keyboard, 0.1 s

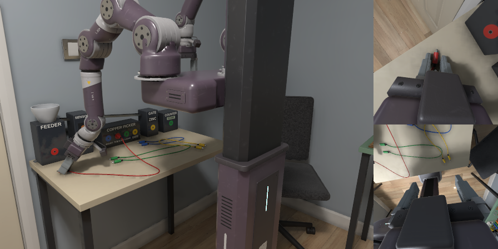R -7 111 1214, 0 100 0, 71 0 70, 94. L -462 437 969, -58 81 -2, -3 0 100, 26. Base. Camera 455, 0 26 96, 100 0 0

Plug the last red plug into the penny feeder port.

L> f1 x26
